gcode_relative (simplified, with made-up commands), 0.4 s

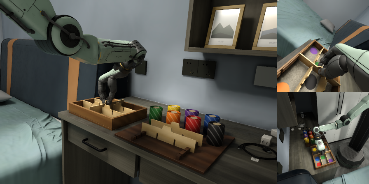R 734 -91 71, 3 2 -100, 33 94 3, 0, tips 19 47 149, 31 66 150, 8 65 149, -13 51 67. Camera -85 -465 311, 94 27 -21, 29 -96 6

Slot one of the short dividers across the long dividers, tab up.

G91 G1 X0.8 Y0.2 Z-9.5 A0.0 B0.0 C0.0 S1.3
M100 (thumb) -0.8 -11.0 3.0
M100 (index) 0.8 4.6 1.4
M100 (middle) 0.6 7.4 3.4
